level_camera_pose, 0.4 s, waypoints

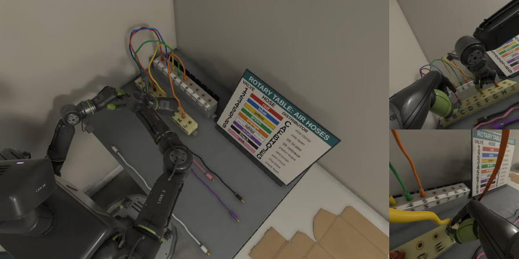R -95 959 566, 1 89 46, 100 2 -6, 0, tips 21 34 125, 16 56 126, 6 43 71, -10 40 63, -21 40 57. L -266 882 532, 63 71 30, -51 68 -53, 13, tips 15 -27 124, 15 -67 125, 7 -44 74, -10 -40 66, -21 -39 59. Base. Camera 1034, 1 91 42, 100 -1 0
R476740392501589546600502494000t500500500i500500500m500500500r500500500l500500500 L434720383563571530449568447013t500500500i500500500m500500500r500500500l500500500 B500500500

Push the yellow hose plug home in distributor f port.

R478742391501590544600502493001t494508498i501491497l501500500 L434721383563572530449568447013l501500500
